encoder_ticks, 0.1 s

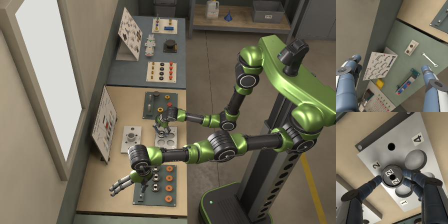R joints 25 0 100 -17 -64 -153, 474 -433 900, -1 1 -100, -66 75 1, 41, tips 0 -29 145, 12 29 146, -12 28 146. L joints -4 92 12 3 -115 4, 845 159 1352, 49 -4 -87, -87 -1 -49, 126, tips 0 75 145, 12 -74 147, -12 -74 147. Torso joints 737. Base. Camera 972 828 2561, -27 -63 -73, -93 35 4
2331,2046,3186,1860,1321,302,41,0,-29,145,12,29,146,-12,28,146,2000,3100,2186,2081,743,2098,126,0,75,145,12,-74,147,-12,-74,147,737,0,0,2048

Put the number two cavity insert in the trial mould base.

2331,2047,3176,1865,1332,292,26,0,-6,137,12,9,140,-12,8,140,2001,3100,2186,2081,744,2098,126,0,75,145,12,-74,147,-12,-74,147,737,0,0,2048
